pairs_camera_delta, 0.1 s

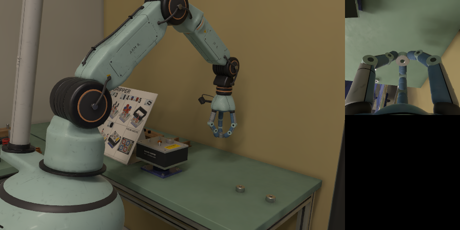R 184 69 1268, -4 97 22, 88 -7 47, 23, tips 0 -19 146, 17 10 146, -17 11 146. Base. Camera 472, 5 -98 -22

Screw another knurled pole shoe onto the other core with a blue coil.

position x=-17 y=-11 z=-6 rotation rx=+0.5 ry=-16.2 rz=-3.1 grip=-15 thumb thumb_x=+0 thumb_y=+14 thumb_z=-6 index index_x=-16 index_y=-9 index_z=-8 middle middle_x=+17 middle_y=-10 middle_z=-9 | base forward=+0 left=+0 turn_left=+0.0
